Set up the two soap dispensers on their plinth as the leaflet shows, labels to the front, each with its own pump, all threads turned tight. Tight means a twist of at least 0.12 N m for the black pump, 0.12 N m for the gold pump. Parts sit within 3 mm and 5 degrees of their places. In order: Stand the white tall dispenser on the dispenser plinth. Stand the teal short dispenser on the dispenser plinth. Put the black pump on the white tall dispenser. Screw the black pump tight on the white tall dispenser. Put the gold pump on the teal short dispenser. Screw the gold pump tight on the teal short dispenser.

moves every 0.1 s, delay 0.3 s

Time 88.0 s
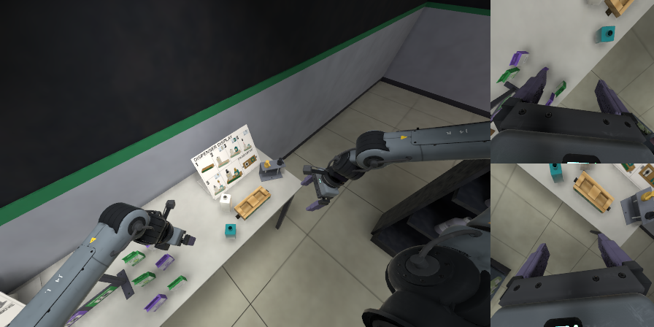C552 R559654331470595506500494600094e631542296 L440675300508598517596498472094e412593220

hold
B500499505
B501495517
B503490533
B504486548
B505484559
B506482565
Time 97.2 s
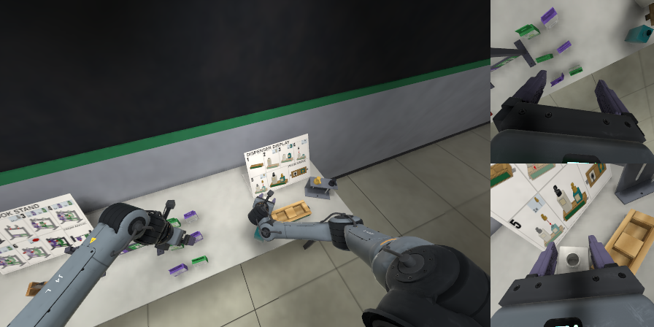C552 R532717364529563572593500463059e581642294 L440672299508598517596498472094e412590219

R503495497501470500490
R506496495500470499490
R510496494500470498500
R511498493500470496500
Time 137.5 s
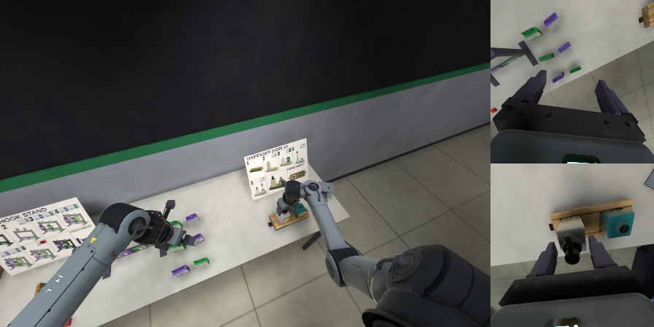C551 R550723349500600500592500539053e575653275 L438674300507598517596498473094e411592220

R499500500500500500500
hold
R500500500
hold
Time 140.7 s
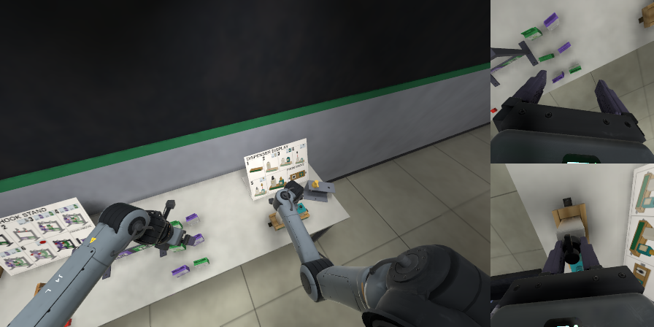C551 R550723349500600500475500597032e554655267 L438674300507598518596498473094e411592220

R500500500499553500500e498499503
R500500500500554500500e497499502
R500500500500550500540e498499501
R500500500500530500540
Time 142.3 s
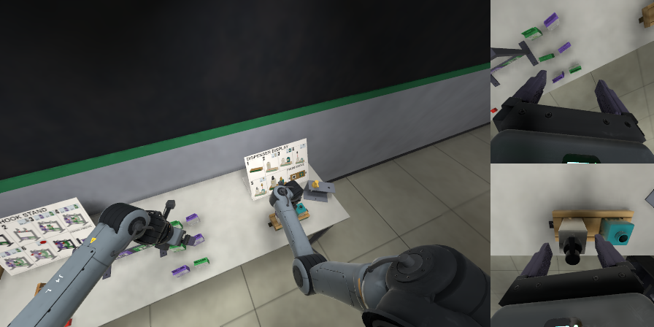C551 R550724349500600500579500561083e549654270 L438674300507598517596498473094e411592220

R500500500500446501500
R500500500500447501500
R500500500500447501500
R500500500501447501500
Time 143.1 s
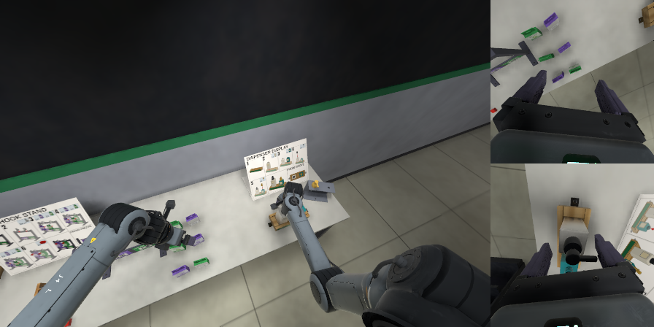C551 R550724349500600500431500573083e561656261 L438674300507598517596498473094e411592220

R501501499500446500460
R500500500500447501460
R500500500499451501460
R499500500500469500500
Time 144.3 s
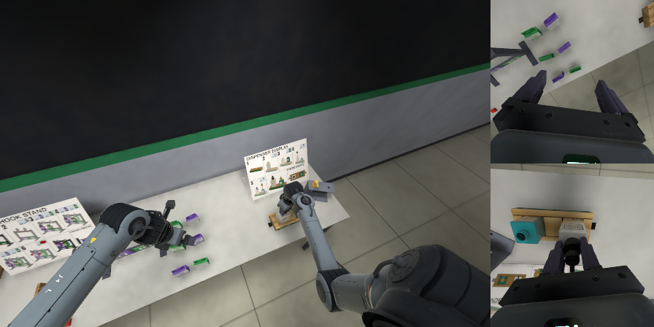C551 R550724349500600500418500443032e565657261 L438674300507598517596498473094e411592220

R500500500500523500500
R500500500500547500500
R500500500500554500500
R500500500500554500500
R500500500500553500500
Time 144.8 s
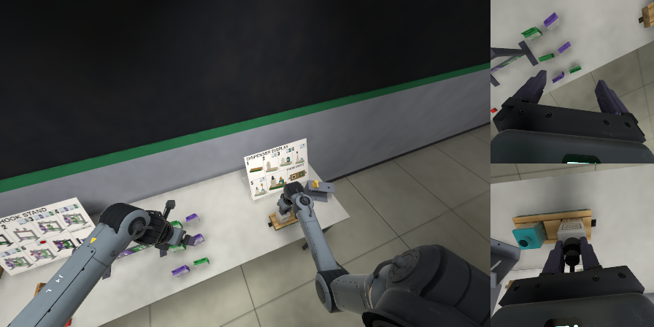C551 R550724349500600500406500465032e564657260 L438674300507598517596498473094e411592220

R500500500500553500500
R500500500500554499500
R501500500500554499500
R501500500500553500500
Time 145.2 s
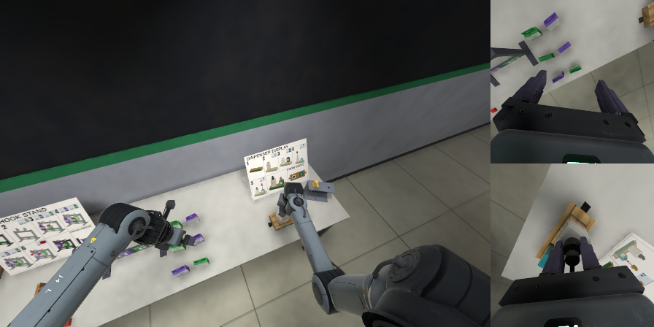C551 R550724349499600500411499546032e562657260 L438674300507598517596498473094e411592220

R501500500500553499500
R501500500500554499500
R501500500499554500500e492498509
R501500500499553500500
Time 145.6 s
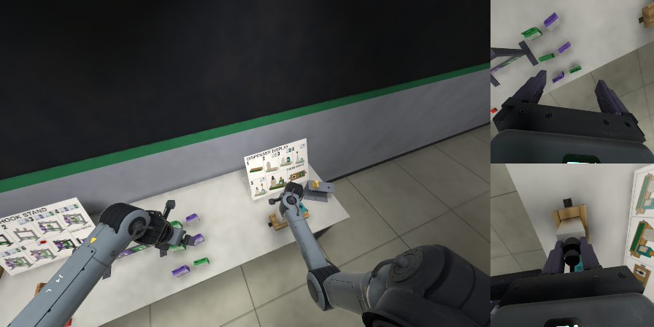C551 R550724349499600500475499597032e559656262 L438674300507598517596498473094e411592220

R501500499500551499500
R500500499499542499500
R500500499499532499500
R501500499499528500500
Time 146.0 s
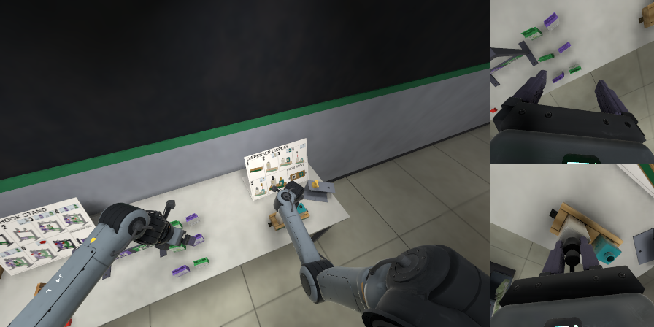C551 R550724349499600501555500584032e554655266 L438674300507598518596498473094e411592220

R500500500499525500500
R500500500499515500500
R500500500500506500500
hold
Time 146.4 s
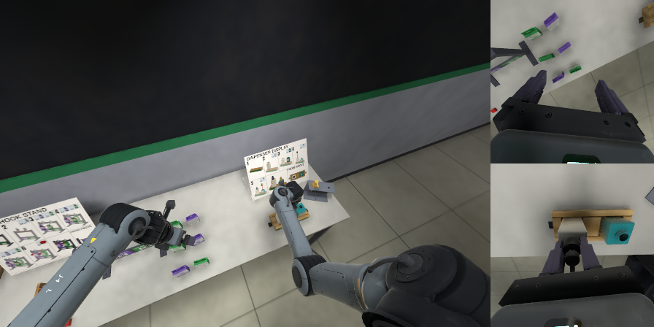C551 R550724349500600500588500547033e548654269 L438674300507598517596498473094e411592220

hold
R500500500500501500528
hold
hold
R500500500500500500500
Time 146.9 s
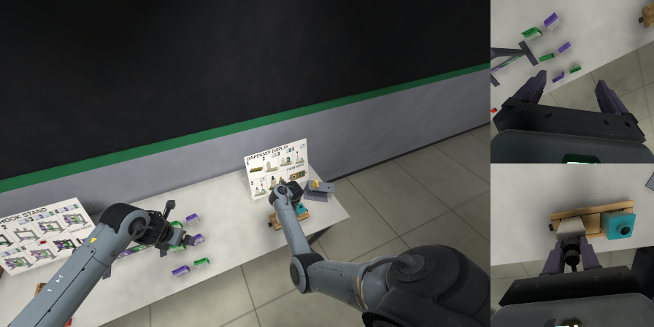C551 R550724349500600500592500539032e546653271 L438674300507598517596498473094e411592220

hold
hold
hold
hold
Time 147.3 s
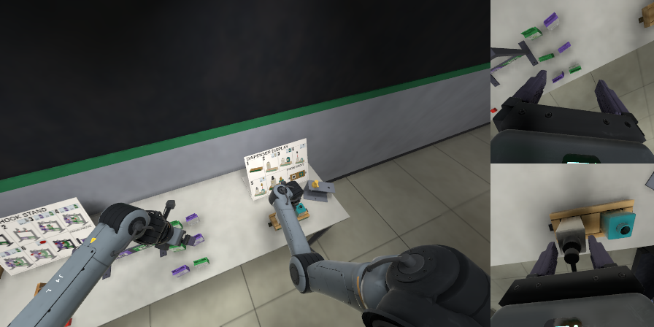C551 R550724349500600500592500539060e546653271 L438674300507598517596498473094e411592220

R500486501e522504501
R501471502e550507504
R505461503e570503509
R506458503500498500500e568497510
R510468506499484500500e538498501
R514481511499469501500e509501496
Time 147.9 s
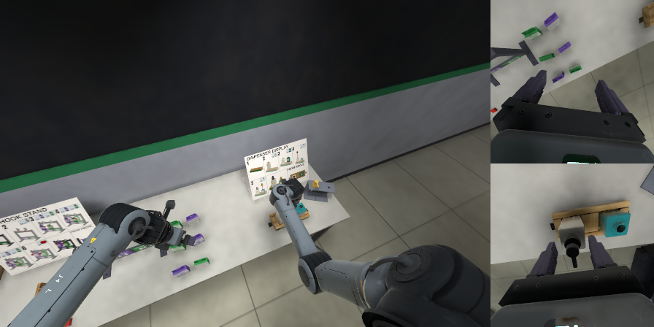C551 R551717350500600501592500539060e557654272 L438674300507598517596498473094e411592220

R518489515499461501500e497501499
R523493519500458500500
R527498522500457500500
R529501524500457500500
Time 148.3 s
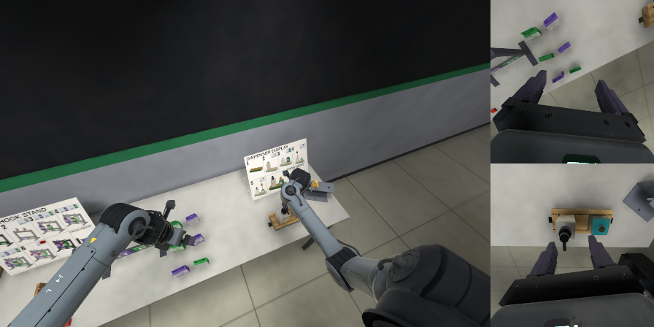C551 R555704353500600500580500560060e575654273 L438674300507598517596498473094e411592220

R530502525500457500500
R529503523501457500500
R528503522501458500500
R528504522500457500500
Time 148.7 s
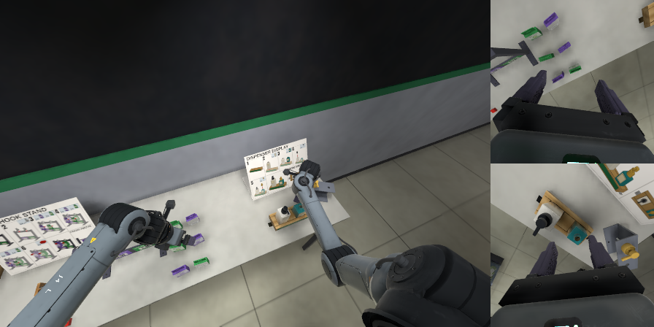C551 R566702362500600500526500597060e571653276 L438674300507598518596498473094e411592220

R528503523500457500500
R527503523501458500500
R527504522501458500500
R527504522500457500500
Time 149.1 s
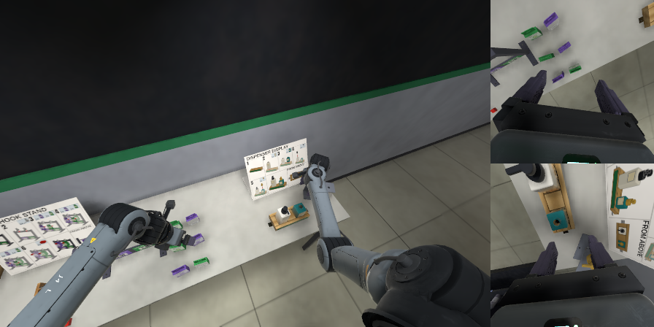C552 R582705367500600499461501592060e571652278 L440675295507598517596498472094e412593216

R528504523500457500500
R527505522501459500500
R520509516501468500500
R512512510500479500500
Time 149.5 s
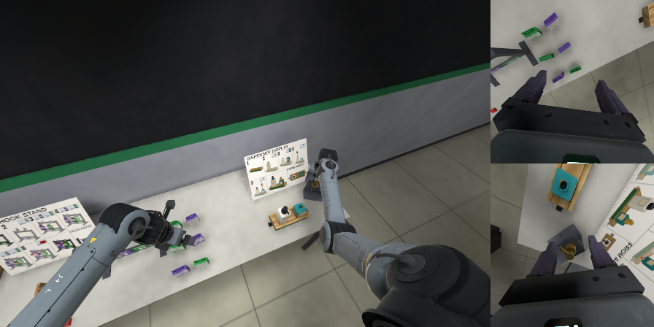C551 R591706383500600499412500547060e573646295 L438674300507598518596498473094e411592220

R505509505500490500500
hold
hold
hold
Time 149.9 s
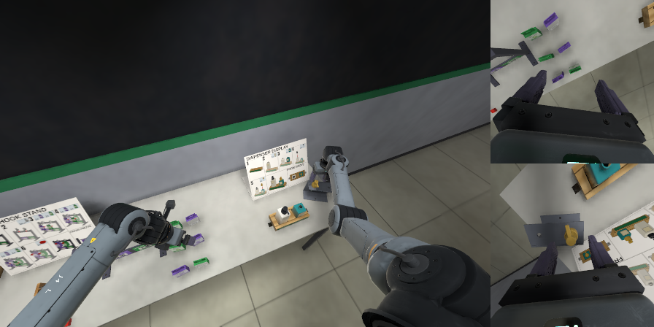C551 R600710390500600499400500499060e580638304 L438674300507598518596498473094e411592220

R501514500501501500488
R501528500
R500530500500502500500
R499525501
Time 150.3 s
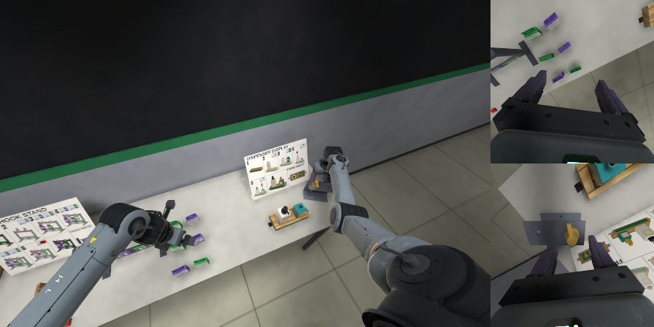C551 R601710391500600500400500497060e581637305 L438674300507598517596498473094e411592220

R500517501
R500509500
hold
hold
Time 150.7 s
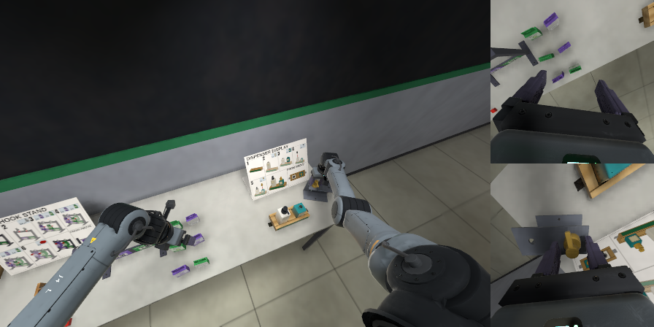C551 R601723391500600500400500499048e582633309 L438674300507598518596498473094e411592220

R500500499500500500460
R500500499500500500460
R500501500500501500460
R500500500500501500460
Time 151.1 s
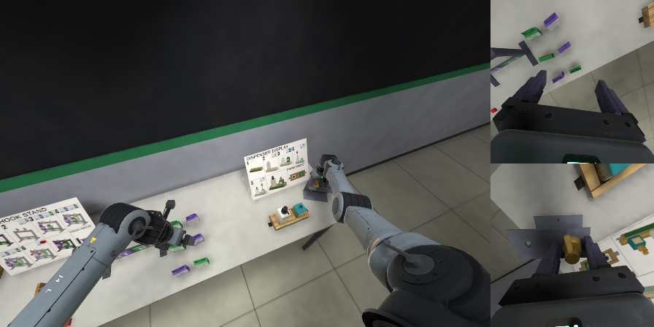C551 R601725391500600500400500499048e582632311 L438674300507598517596498473094e411592220

R500500500500500500468
hold
hold
hold
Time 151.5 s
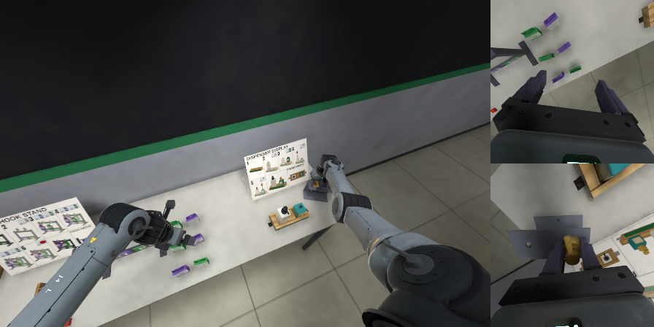C551 R601725391500600500400500500032e582632311 L438674300507598517596498473094e411592220

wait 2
R500491500500487500500
R500481500500473500500
R500475500500465500500
R500471501500459500500
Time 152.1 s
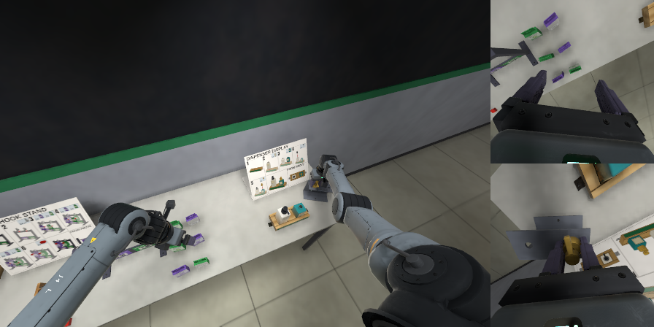C551 R601725391500600500400500500032e582632311 L438674300507598517596498473094e411592220

R500469501500456500500
R501470500499456501500
R500472499499457501500
R498475498500457500500
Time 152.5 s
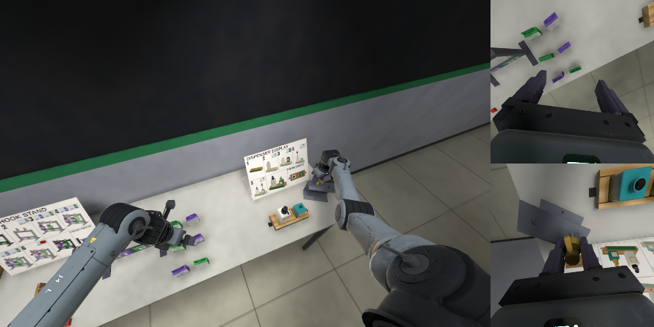C551 R600714391500600501413501450032e585635306 L438674300507598517596498473094e411592220

R494483494500456500500
R491491488499456501500
R486497482499456501500
R481502477499456500500e485515487
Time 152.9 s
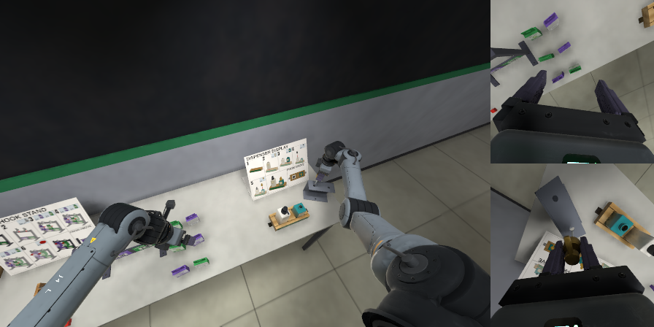C551 R600702390500600501464501407032e587634307 L438674300507598517596498473094e411592220

R479506475499457500500e476521482
R479508475499456501500e474520482
R482507477500456500500e474518482
R481507477500456500500e474516481
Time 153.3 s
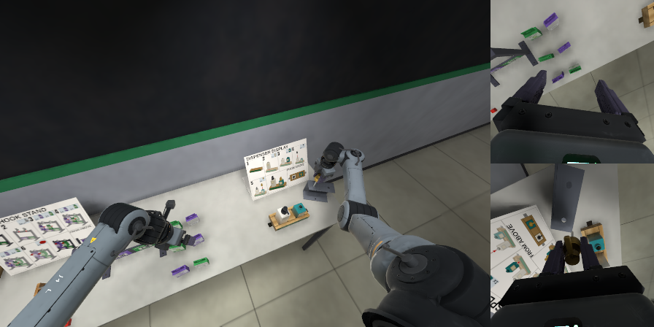C551 R595700383501600500531500405032e585637304 L438674300507598517596497473094e411592220

R480508476499457500500e473514480
R481508477499457500500e475513480
R481509477500456500500e478512478
R482510477500457500500e483511476
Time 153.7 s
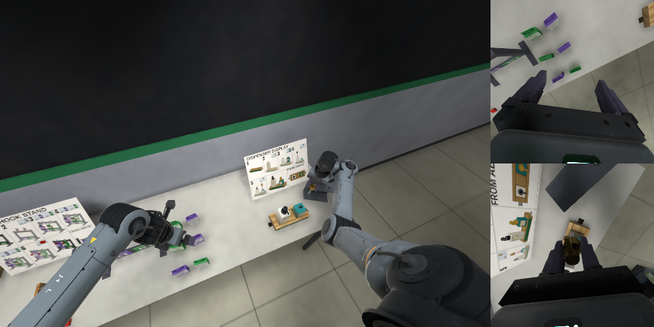C551 R586703372500600500584500446032e573645295 L438674300507598517596498473094e411592220

R487510484500463500500e494508480
R494508492500472500500e503505487
R498505497500484500500e503502494
R499502500500495501500e501500498
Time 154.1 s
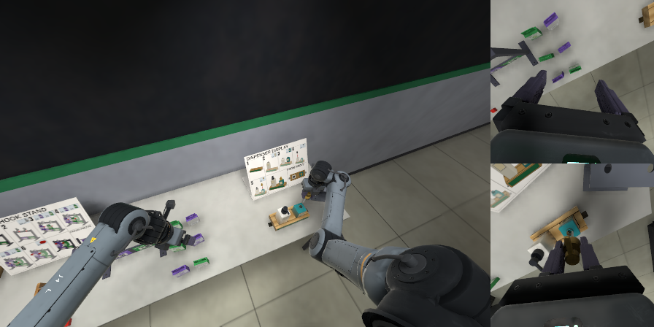C551 R577707360500600500599500517032e563651283 L438674300507598517596498473094e411592220

hold
hold
R500510500
R500521500
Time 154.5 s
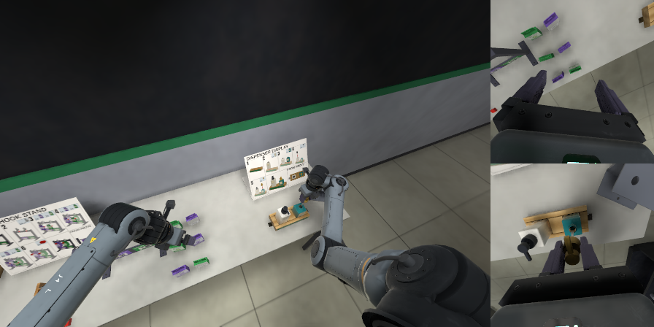C551 R576709359500600500593500537032e564652282 L438674300507598517596498473094e411592220

R501530500500501500500e537499492
R500535500e535497493
R500530499
R501521499
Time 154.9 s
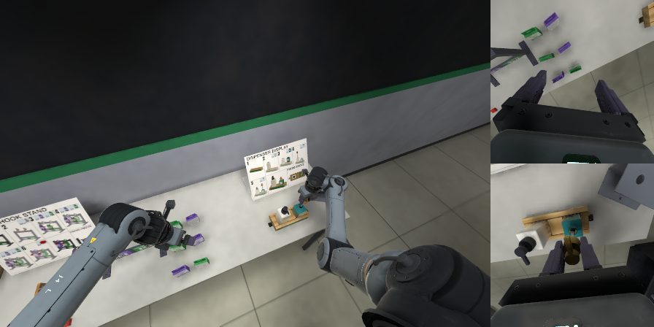C551 R576714359500600500593500536032e571652280 L438674300507598517596498473094e411592220

R500514500
R500511500
R500510500
R500509500
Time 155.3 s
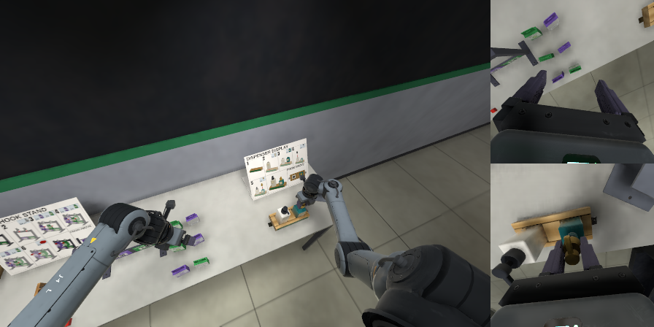C551 R576727359500600500593500536032e583651279 L438674300507598517596498473094e411592220

R500505500
hold
R500501500
hold
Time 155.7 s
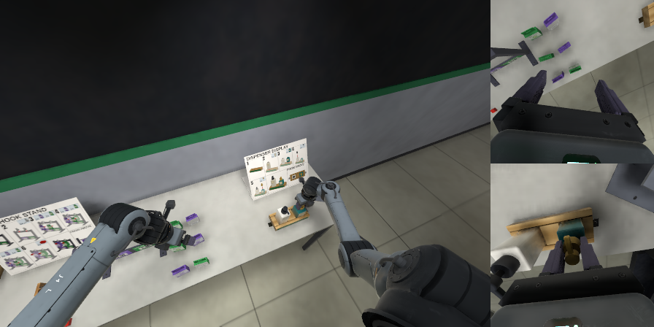C551 R576731359500600500593500536032e585650280 L438674300507598517596498473094e411592220

R500501500500504500500
R500501500500523500500
R500501500500544500500e482508489
R500501500500553500500
R500501500500554500500
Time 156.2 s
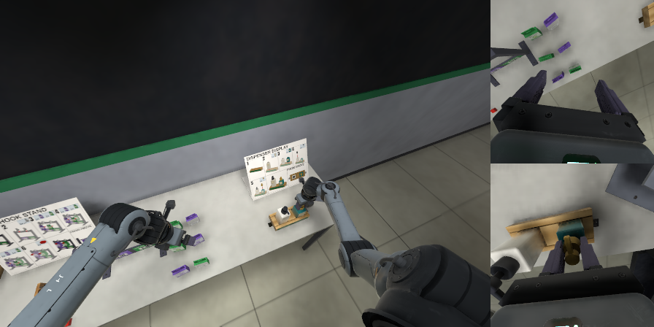C551 R576731359500600500594500534032e585650280 L438674300507598517596498473094e411592220

R500501500500554500500
R500501500500554500500
R500501500500555500500
R500501500500555500500
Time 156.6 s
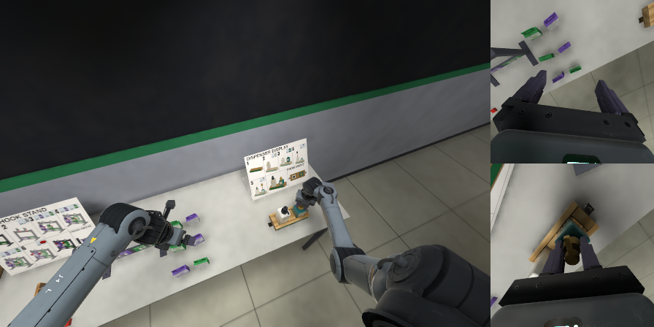C551 R576731359500600500592500461032e577653275 L438674300507598517596498473094e411592220

R500501500500554500500
R500501500500554500500e484501499
R500501500500555500500
R500501500500555500500
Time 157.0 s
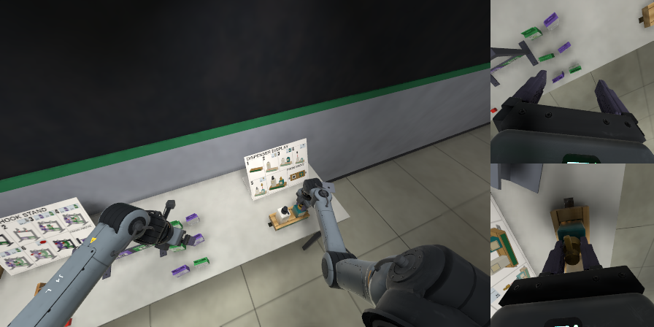C551 R576732359500600500532500405032e570655272 L438674300507598517596498473094e411592220

R500501500500554500500
R500501500500554500500
R500501500500554500500
R500501500500555500500e484496513
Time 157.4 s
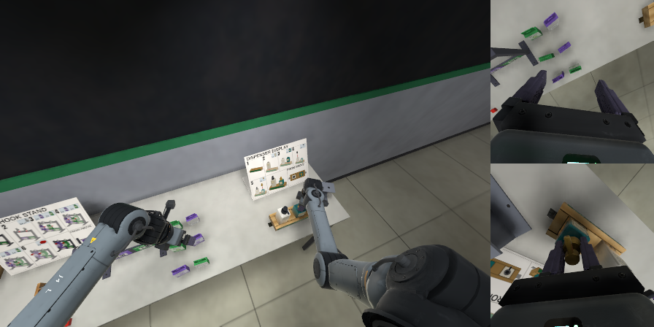C551 R576732359500600500451500413032e564655272 L438674300507598517596498473094e411592220

R500501500500555500500
R500501500500554500500
R500501500500554500500
R500501500500554500500
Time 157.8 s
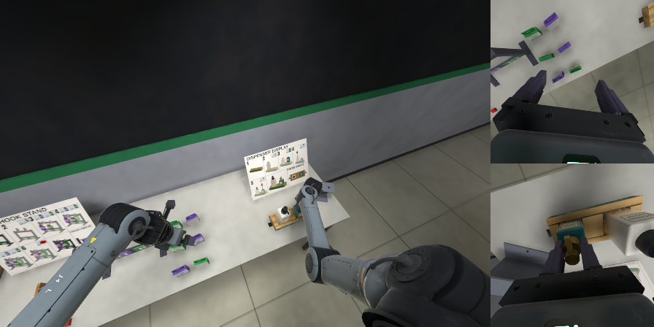C551 R576732359500600500402500478032e558653276 L438674300507598517596498473094e411592220

R500500500500554500500
R501500500500554500500
R501500500500554500500
R500500500500554500500
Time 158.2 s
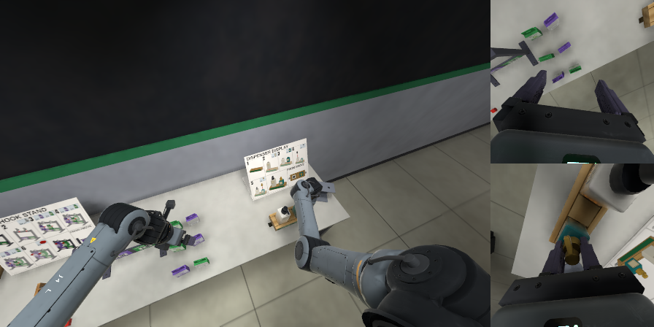C551 R576732359500600500418500558032e550650283 L438674300507598518596498473094e411592220

R500500500500553500500
R500500500500553500500
R500500500500553500500
R500500500500554500500
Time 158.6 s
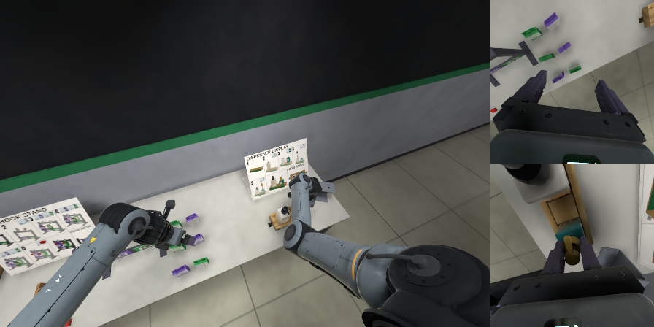C551 R576732359500600500489500599032e542644292 L438674300507598518596498473094e411592220

R501500500500554500500
R501500500500549500540
R500500500500530500540
R500500499500510500540
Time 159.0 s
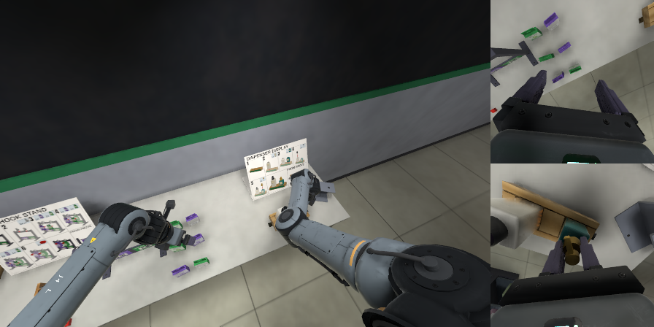C551 R576732359500600500566500575032e537637300 L438674300507598518596498473094e411592220

R500500499500502500540
R500500500500500500540
R500500501500499500533
hold
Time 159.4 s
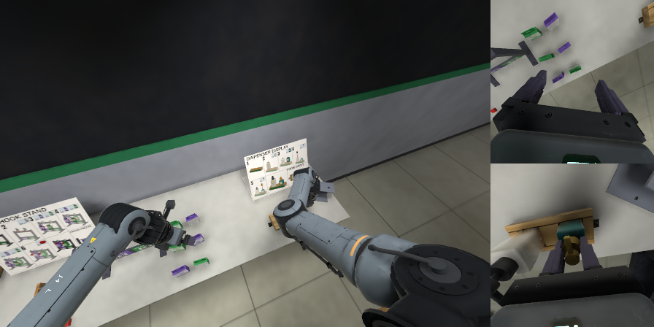C551 R576732359500600500593500536034e535633304 L438674300507598518596498473094e411592220

hold
hold
hold
R500500500500496500500
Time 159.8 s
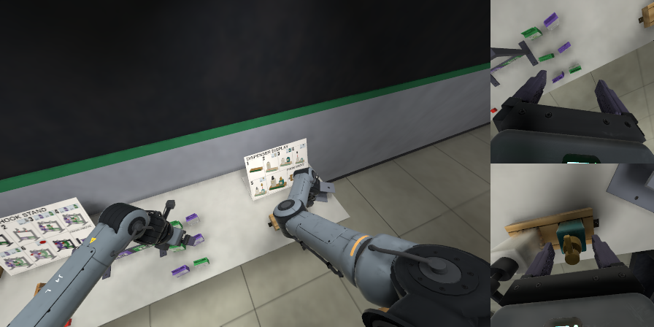C551 R576732359500600500593500536072e535633304 L438674300507598517596498473094e411592220

R500500500500477500500
R500500500500457500500
R500500499500448500500
R500500500500446500500
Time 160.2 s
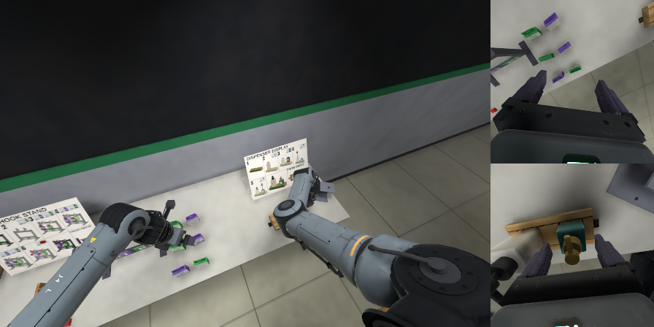C551 R576732359500600500592500538082e535633304 L438674300507598517596498473094e411592220

R500500500500446501500
R500500500500446501500
R500501500500446500500
R500501500500447500500
